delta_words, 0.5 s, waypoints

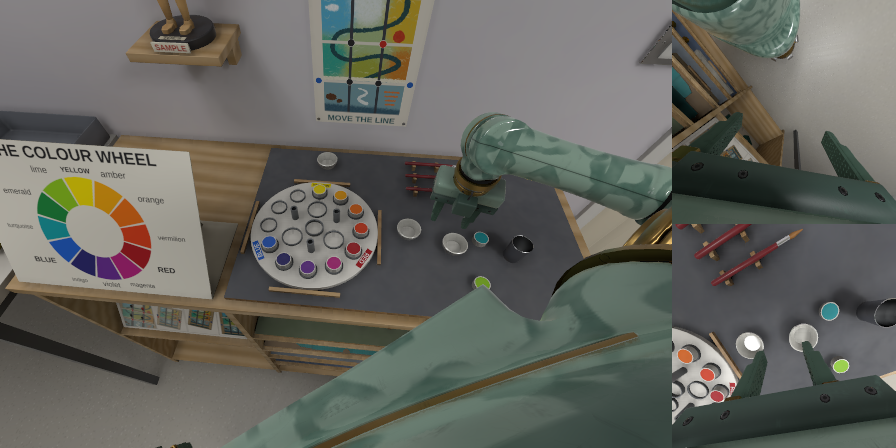R 231 501 365, 2 100 9, 95 1 -32, 50. L -327 721 -56, -3 99 10, -77 4 -63, 110. Base. Head -30 55. Camera 1427, 0 82 57, 100 0 0

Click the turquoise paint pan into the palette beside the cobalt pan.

R right 95 down 31 away 2 tipaway 4 cw 10 tipright 2 L right 0 B500500500 E501500
